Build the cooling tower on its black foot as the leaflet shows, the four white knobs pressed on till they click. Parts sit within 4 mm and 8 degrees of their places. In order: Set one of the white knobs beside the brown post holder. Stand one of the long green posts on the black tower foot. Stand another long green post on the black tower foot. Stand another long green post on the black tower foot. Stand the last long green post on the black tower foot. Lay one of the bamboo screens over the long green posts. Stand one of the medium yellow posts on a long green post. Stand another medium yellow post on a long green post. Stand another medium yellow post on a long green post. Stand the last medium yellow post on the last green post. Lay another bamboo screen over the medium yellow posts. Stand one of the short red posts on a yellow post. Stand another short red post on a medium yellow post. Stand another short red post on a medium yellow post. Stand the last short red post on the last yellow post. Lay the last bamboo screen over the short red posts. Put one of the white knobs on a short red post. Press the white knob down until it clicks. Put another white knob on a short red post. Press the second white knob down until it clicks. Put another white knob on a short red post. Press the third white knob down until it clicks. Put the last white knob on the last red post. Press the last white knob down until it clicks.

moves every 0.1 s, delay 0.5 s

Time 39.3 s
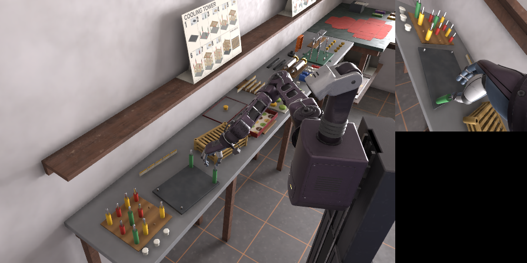C538 R514739506499600500401499511028t512519605i520559606m505559606r492534553l482534548e583672549

R447503463e448503466
R447503463500501501500
R447502463500502501500
R447501463500503501500
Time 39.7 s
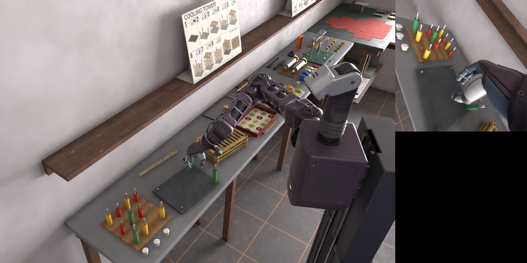C538 R496733494500600500401500511028t512519605i520559606m505559606r492534555l482533549e560672544

R448502463500505501500
R448502464500507501500
R447503464500509501500e466504438
R451506467500509501500
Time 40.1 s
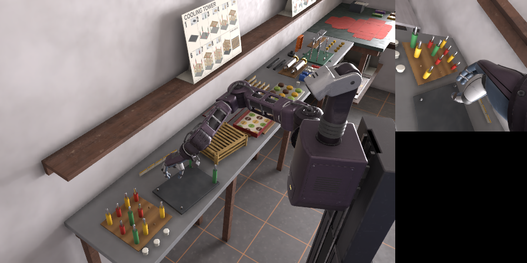C538 R476734481500600500401500511028t512519605i520559606m505559606r492533555l482533550e540674531

R459510472501508501500
R473515481501505501500
R485516490500503501500
R495514497
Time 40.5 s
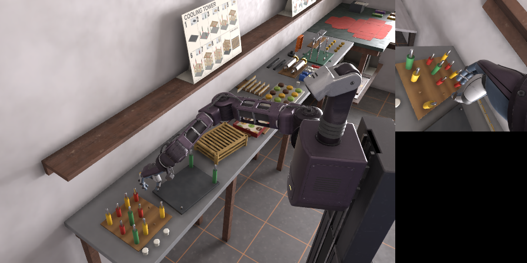C538 R456735467500600500401500517028t512519605i520559606m505559606r492533555l482533550e524677512

R499510500
R500505500
hold
hold
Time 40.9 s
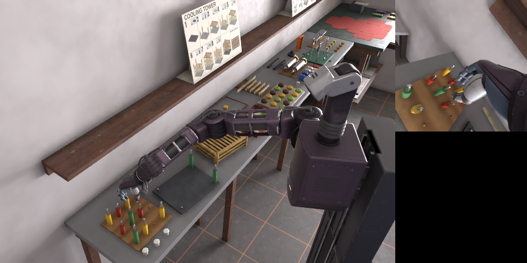C538 R439738456501600500404501527028t512519605i520559606m505560606r492533555l482533551e516679490

R501500499
hold
hold
hold
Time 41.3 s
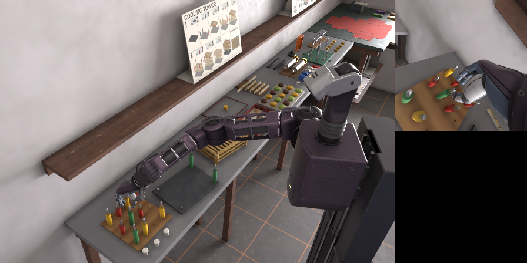C538 R438743455500600500404500528028t512519605i520559606m505560606r492533555l482533551e516682486

R502499500
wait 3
R502509499
R502520500
R502527500
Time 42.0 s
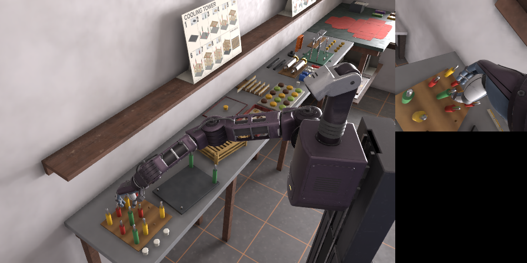C538 R438743455500600500404500528028t512519605i520559606m505560606r492533555l482533551e516682486

R501526500
R501522499
R502518499
R501511499
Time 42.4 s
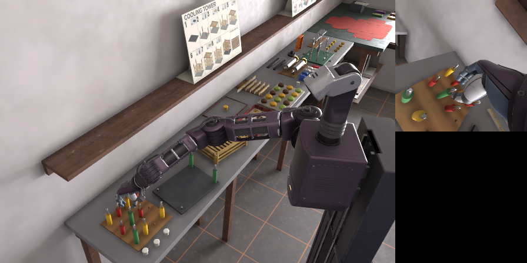C538 R438745456500600500404500528028t512519605i520559606m505560606r492533555l482533551e516683486

hold
hold
Rt500506500i500494500m500494500
hold
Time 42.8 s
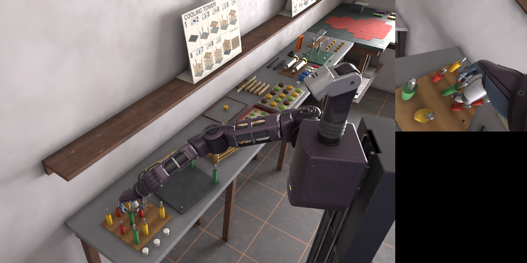C538 R438754456500600500404500528028t512519605i520559606m505560606r492533555l482533551e517689483

R501499499t500506500i500493500m500494500
Rt500505500i500493500m500494500
Rt500505500i500493500m500494500
Rt500500499i500498500m500494500
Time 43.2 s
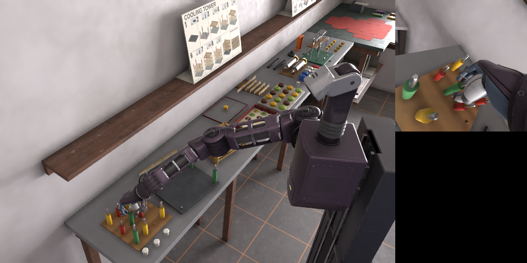C538 R438757456500600500404500528028t512519605i520559606m505560606r492533555l482533551e517690481

Rt501500499i499499499m500494499
Rt501506499i499495499m500498499
Rt501512497i499493498m500498498r500501499l500500498
Rt501514497i499493498r500500497
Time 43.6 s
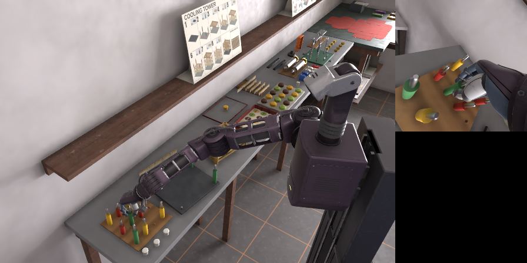C538 R438757456500600500404500528014t512525605i520551606m505551606r492533555l482533551e517690481

R501498499m500497498l501500498
R501493499i499493498l501500498
R501485499i498492497m500496498r500500498
R501474500
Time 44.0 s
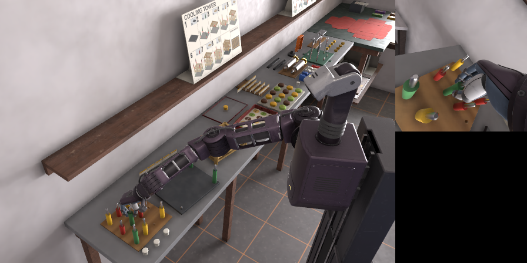C538 R438757456500600500404500528012t513524605i520550606m505548606r492533555l482533550e517690481

R502465501r500500498l500500498e496478516
R506456509r500500498e498472528
R512454519t502512496m499496498r500500498l500500498e502471538
R520465534t502513496i499491497m499495498r500500498l500500498e510478550
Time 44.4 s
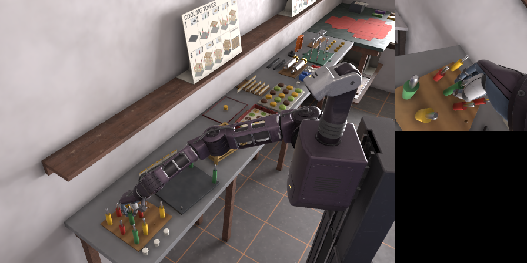C538 R439755456500600500404500528011t512526605i521550606m505549605r492533553l482533548e517690482

R526482545t502514496e517487554
R528498553r499501498l500501498e524495555
R528507556e527499551
R528513555i497491497
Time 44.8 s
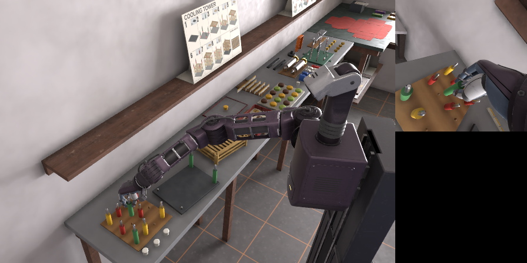C538 R440742458500600500404500528011t512526605i520550606m506549605r492533550l482533546e516683488

R527518551
R523522542t503514496i497490497r500501500l500501499
R517524531
R510522517501500500500
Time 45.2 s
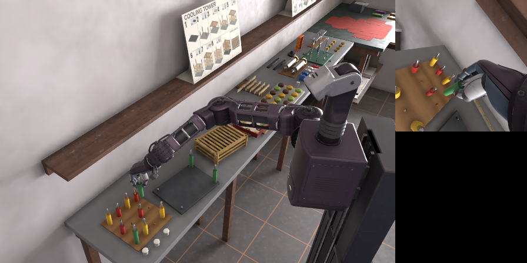C538 R448736475499600500404500528010t511526605i521550606m505548605r492534548l482534544e522677508

R505518508
R502511502r500501499
R501507500
hold
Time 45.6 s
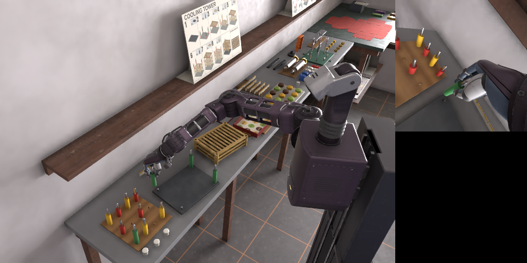C538 R458743493500600500404500528010t512527605i521550606m505548605r491535547l482535543e533679523

hold
hold
R501501498
R500503497
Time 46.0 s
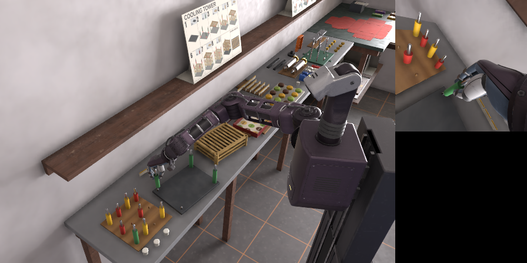C538 R460749497500600500404500528010t512527605i521550606m505548605r492535547l482535542e536682525

R500505497
R500505498
R501506499
R501507499
R501508498
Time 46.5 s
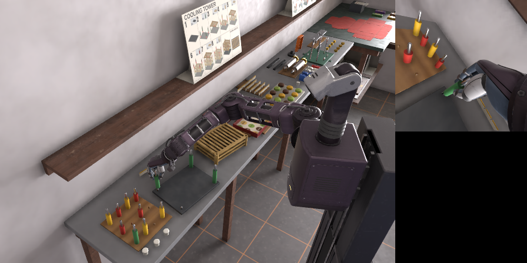C538 R460750497500600500404500528010t512527605i521550606m505548605r492536547l482535542e536683525

R501508498
R501506499
hold
hold
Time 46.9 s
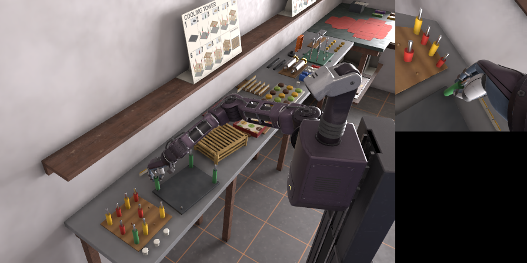C538 R459753497500600500404500528010t512527605i521550606m505548605r492536547l482535542e536684524

hold
Rt502510497i498492497m500497499
Rt501504499i499497499m500499500
Rt500499500i500501500m500501500
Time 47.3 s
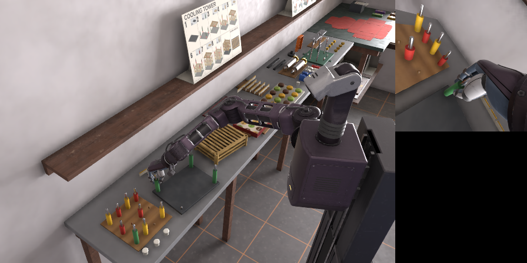C538 R459755497500600500404499528010t512527605i521550606m505548605r492536547l482535542e536686524

Rt500497500i500503500m500503500
Rt500495500i500505500m500505500
Rt501495500i500508499m500508500r500500503l500499503
Rt501498500i500505499m500506500r500499503
Rt501501500i500502499m501503500r500498506l501498505
R501497498t501498500i499503500m501504500r500499503l500499502e497495499
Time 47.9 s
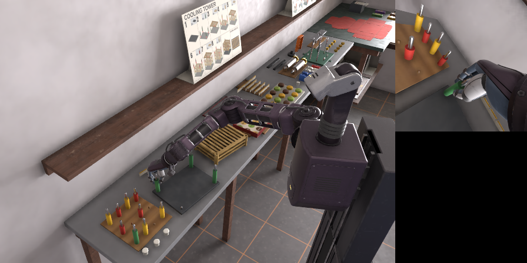C538 R459755497500600500404499528012t511525605i521551606m505549605r492536547l482535542e536686523

R500487496l501498503
R499475491i500502500m500503500r500500502
R495469477t500499500l501499502
R492471460
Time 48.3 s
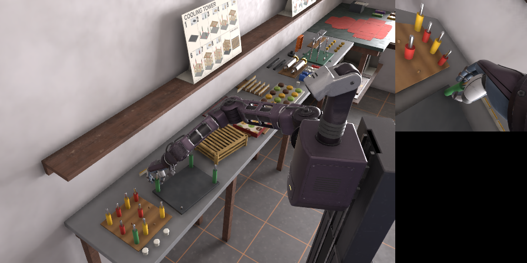C538 R459756497500600500404500528024t512521605i520558605m505556605r492535549l481534545e536686523

R489477448r500500502
R488481442l500501501e474494467
R488484442e474494463
R488486442e476495460
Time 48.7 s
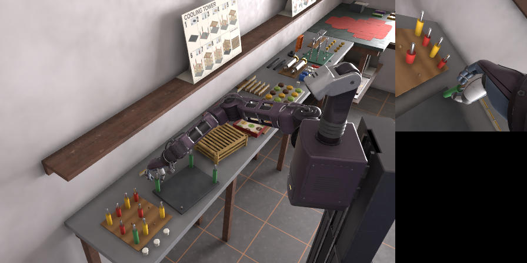C538 R459750495500600500404500528028t513519605i520560605m505560605r492534553l482532548e535683524

R488488441e478498456
R488490441e480499453
R488494440e483502449
R489497444e486502448
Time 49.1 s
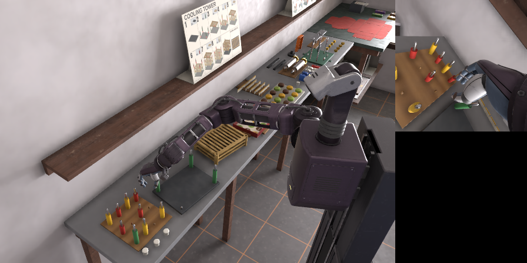C538 R455742476500600500404500528028t513519605i520560605m505560605r492534555l482532549e528680515

R490503451
R493508462
R496512477
R498512489
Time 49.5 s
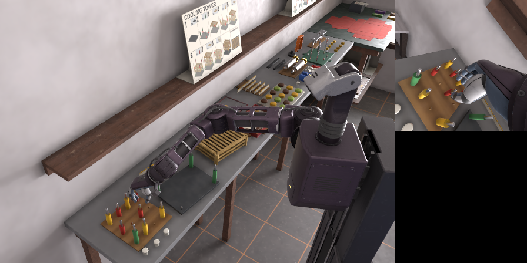C538 R450737454500600501404500528028t513519605i520560605m505560605r492534555l482533550e519679499

R500510497
R501507499
hold
hold
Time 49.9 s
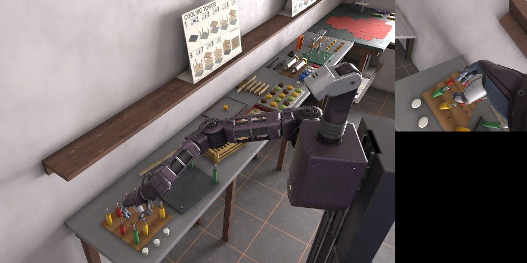C538 R446739437500600501404500528028t513519605i520560605m505560605r492534555l482533550e515681481

hold
R500510500
R500520499
R500527499
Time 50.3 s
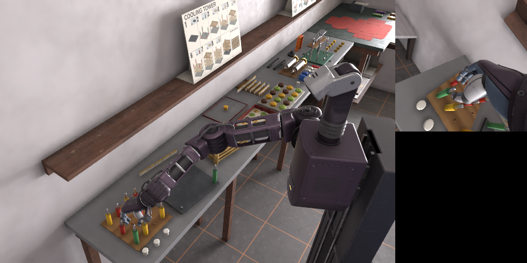C538 R446743436500600501404500528028t513519605i520560605m505560605r492534555l482533550e515683477

R501526498
R501523499
R501519499
R501512500
R501505500
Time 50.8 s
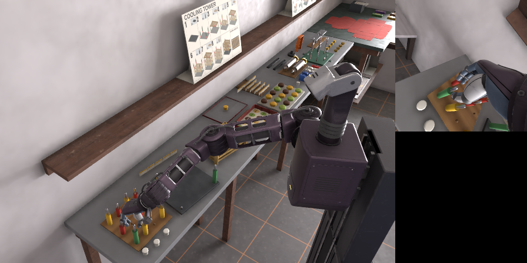C538 R445746436500600501404500528028t513519605i520560605m505560605r492534555l482533550e515685475

hold
Rt500506500i500495500m500495500
hold
Rt500506500i500495500m500495500
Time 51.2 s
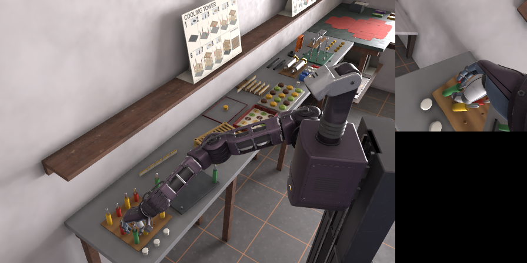C538 R445755435500600500404500528028t513519605i520560605m505560605r492534555l482533550e517691472

Rt500505500i500495500m500495500
Rt500505500i500495500m500495500
Rt500505500i500495500m500495500
Rt500500499m500499500
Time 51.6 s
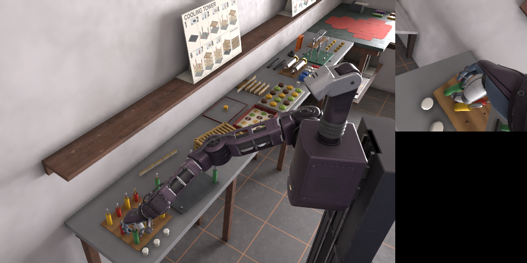C538 R445757435500600501404500528027t513520605i520559605m505559605r492534555l482533550e517692471

Rt500506498i499498499m500498499
Rt501512496i499496498m500496498r500500498l500500498
Rt501515495i499495498m500495497
R501498499r500500497l501500498
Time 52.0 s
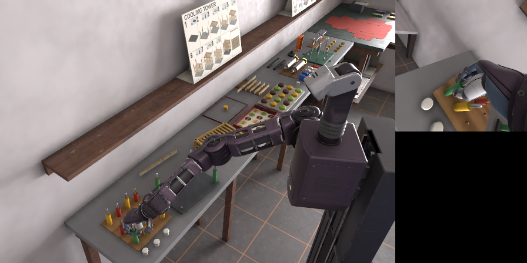C538 R445757435500600500404500528014t513526605i520552606m505553605r492534555l482533550e517691471

R501493499t501512496m499494497l501501498
R501485500i498494498r500500498
R501473500r500500498l500500498
R502463502
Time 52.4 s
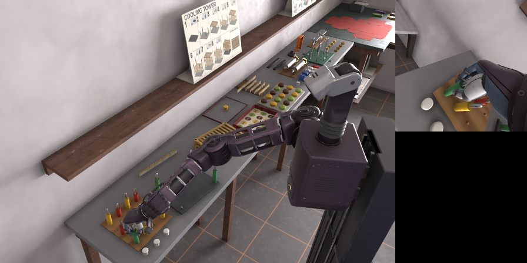C538 R445757435500600500404500528012t513527605i520551605m505552605r492534555l482533549e517691471

R507452505500497500500r500500498l500500498
R514447513500493499500
R525450523500488499500i499493498r500500498l500501498
R534461532500484500500e510472565
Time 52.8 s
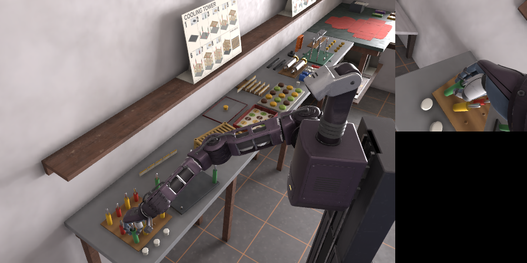C538 R445755435500600500404500528011t513528604i520551605m505552605r492534552l483534547e517690472

R541481538499484500500e518479567
R546498541499485499500r500501499l500501499e526487566
R546513541500489499500
R546520541500491499500
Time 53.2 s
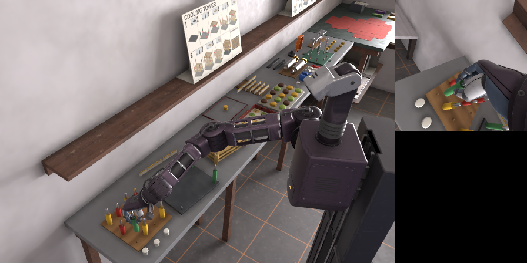C538 R447739437500600500403500524011t513528604i520552605m504552605r492534550l482534545e515682482

R544526539500494499500
R542529537500496499500t500511497r499501499
R535530531500497499500
R527529524
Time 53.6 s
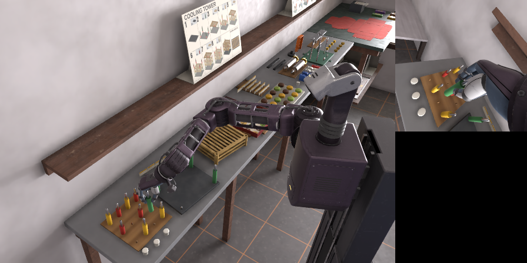C538 R461729451499600500400499505011t513528604i520551605m505552605r492534548l482534543e521675507

R517524514
R509519507
R503513502
R501508500
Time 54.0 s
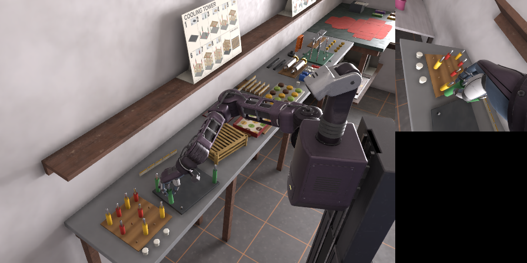C538 R478738466499600500400499496011t513528604i520551605m505552605r492535548l482535543e535679525

hold
hold
hold
R500501498500499500500
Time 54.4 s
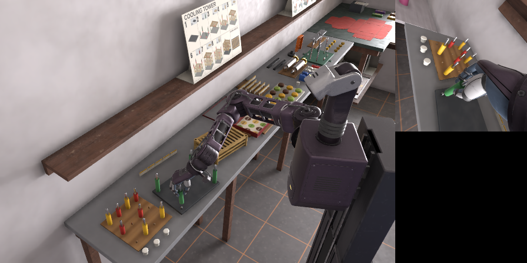C538 R485748473500600499400500494011t512528604i520551605m504551605r491536547l482535543e542683530

R500504497499499500500
R500506496
R501506497499500501500
R501506498
R501507499m501495499
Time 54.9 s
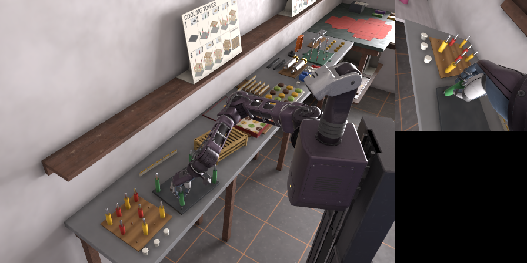C538 R485750473500600500400500494011t512528604i520551605m504551605r491536547l482535543e542684530

R500508499
R501511499
R501511499
hold
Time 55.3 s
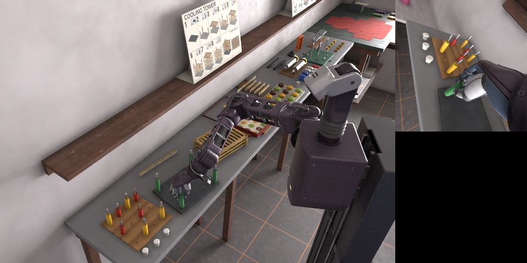C538 R485752472500600498400500493011t512528604i520551605m504551605r491536547l482535543e542686530

hold
hold
R501503500
R501499500
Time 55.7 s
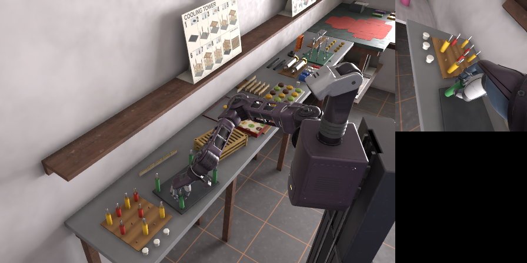C538 R485753472499600498400499493011t512528604i520551605m506551605r491536547l482535543e543687529

R500498500
R500497499
hold
hold
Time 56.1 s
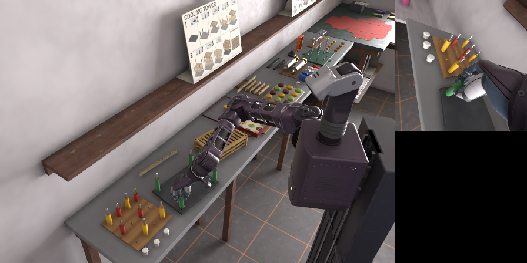C538 R485754472499600498400499493011t512528604i520551605m506551605r491536547l482535543e543688529

Rt502512496m499494497
hold
hold
R500498500
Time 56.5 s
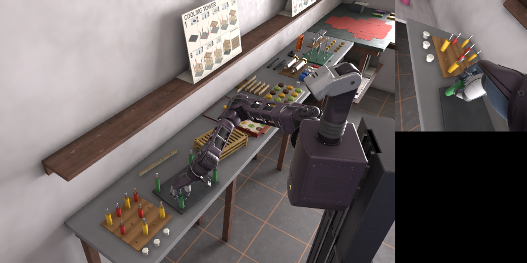C538 R485754472500600498400500493011t512527604i520551605m506552606r491536547l482535543e543687530

R500497500499500500500
R500495500498500501500
R501495500498500501500
R501497500498500501500
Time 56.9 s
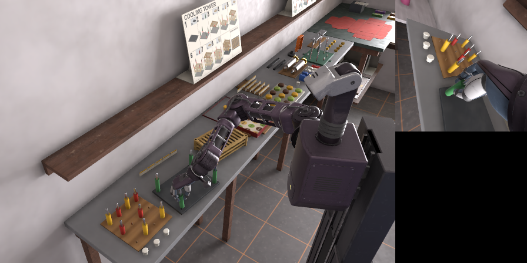C538 R485753472500600498400500493011t512528604i520551605m505551605r491536547l482535543e543687530

R501500500
R500503499
R500506499
R500509499
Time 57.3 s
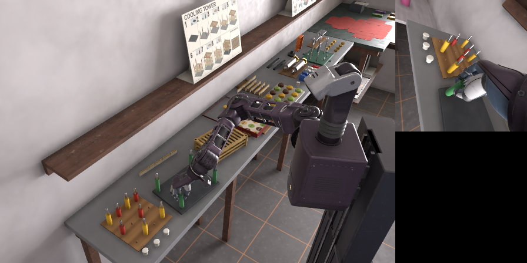C538 R485752472499600497400499493011t512528604i520551605m505551605r491536547l482535543e543687530

R501510499
R501507499
hold
hold
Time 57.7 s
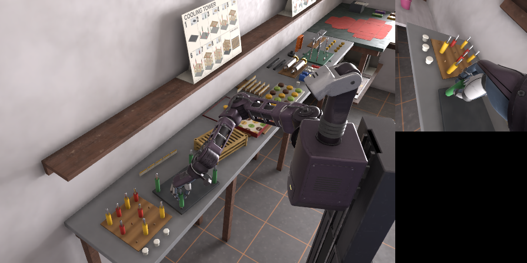C538 R485752473499600495400498493011t512528604i520551605m505551605r491536547l482535543e544687531

hold
Rt501506499i500497499m500497499
Rt499500500i500499500m500499500
Rt500498500i500502500m500502500
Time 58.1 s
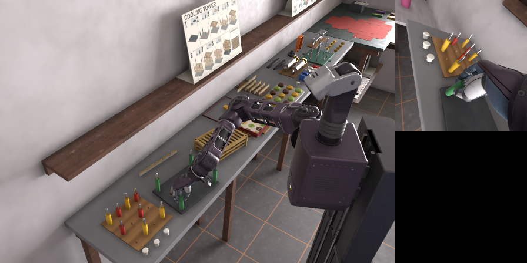C538 R485756473499600495400498493011t512528604i520551605m505551605r491536547l482535543e544689530

Rt500496500i500505500m500504500
Rm500504500
hold
Rr500500503l500499503
Rr500499503
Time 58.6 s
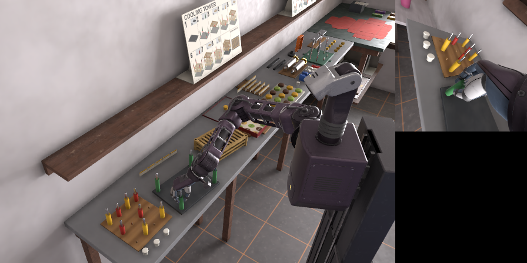C538 R485756473499600495400498493012t512526605i520551605m505551605r491536547l482535543e544689530

R501492500500498500500t501489500i500511500m500511500r500498506l501498505
R501478500500494500500t501487500i500513500m500513500r500500503l500500503
R500463507501490500500r500500503
R500453518501485500500r500500502l500500501e513459521
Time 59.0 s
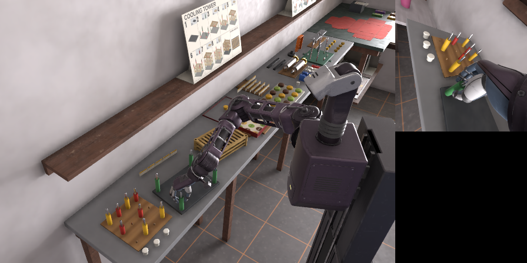C538 R485756473499600495400498493020t512523605i520556605m505556605r491536547l482535543e544689530

R500456535502484500500r500500502l500500501
R501468548501485500500
R503483557501489500500r500500501l500500501
R505492562501491500500
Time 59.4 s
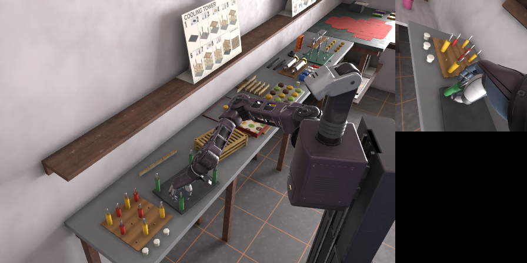C538 R485753473499600495400498491036t513515605i520564606m505564606r491534552l482533547e545687531

R510497563501494500500
R517499562501496500500
R523500559500497500500
R526499559500497500500
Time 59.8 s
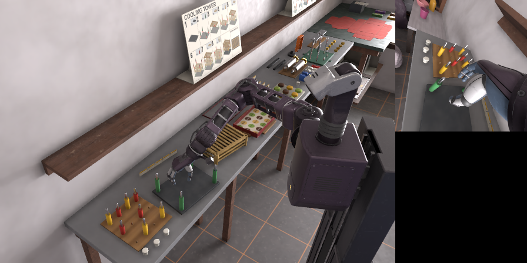C538 R485739482499600497404498474046t513510605i520569605m505569606r491534554l481534548e552673539

R527500558501497500500
R528500557501496500500
R531501556501495500500
R532500554501493500500
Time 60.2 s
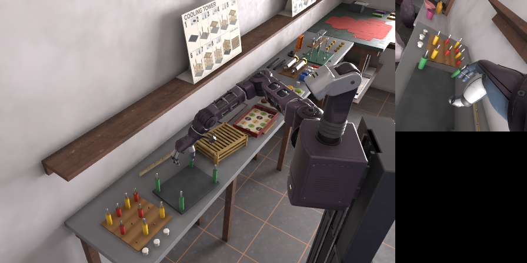C538 R489736508500600497407499463046t513510605i520569605m505569606r491534555l481534549e566668546

R535501552501491500500
R537501551501489500500
R539502549502487500500
R540502547502486500500
